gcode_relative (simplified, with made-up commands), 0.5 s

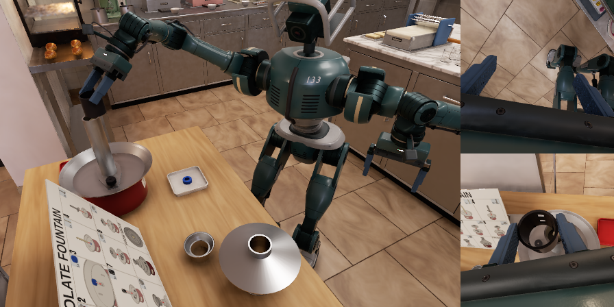R 643 -337 369, 75 -14 -64, -19 -98 0, 53. L 279 359 151, 0 0 -100, 0 -100 0, 110. Base. Camera 1003 349 668, -66 -47 -58, -56 83 -2

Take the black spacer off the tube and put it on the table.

T1 G91 G1 X-18.4 Y77.2 Z51.9 A0.0 B0.0 C8.1 S49.0
